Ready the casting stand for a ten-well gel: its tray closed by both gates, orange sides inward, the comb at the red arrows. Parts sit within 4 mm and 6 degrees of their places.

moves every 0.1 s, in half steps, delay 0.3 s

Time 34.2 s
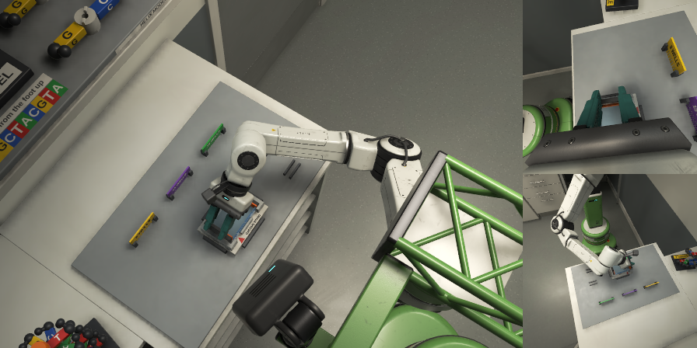C568 R473805333464576446417500556031e576773364

R500510500
R500508500
R500508500
R500510500
R500510500
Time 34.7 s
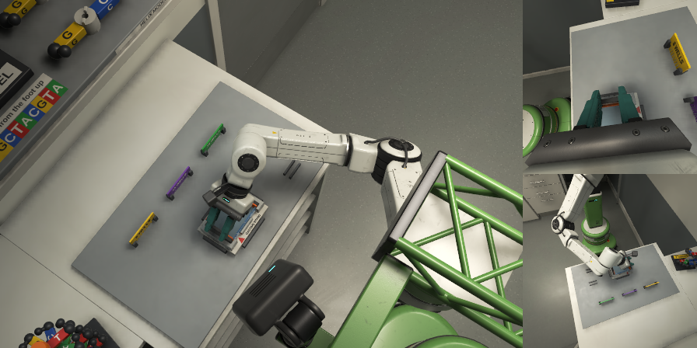C568 R473808333464576446417500556031e576774363

R500510500
R500510500
R501508498
R501504498
hold
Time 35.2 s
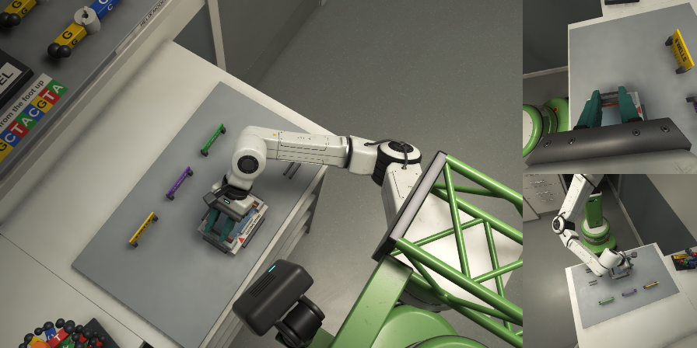C568 R473811333464576446417500556031e576775362

hold
R500500500
hold
hold
hold
R500500500500500500513
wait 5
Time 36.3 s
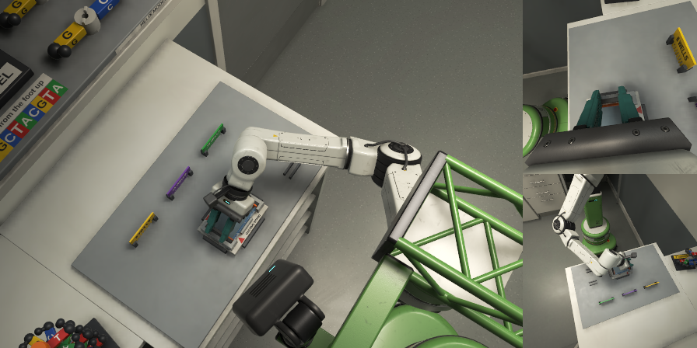C568 R473811333464576446417500556031e577775362

hold
hold
R500484500
R500468503500500500476
R499458517
R498456539
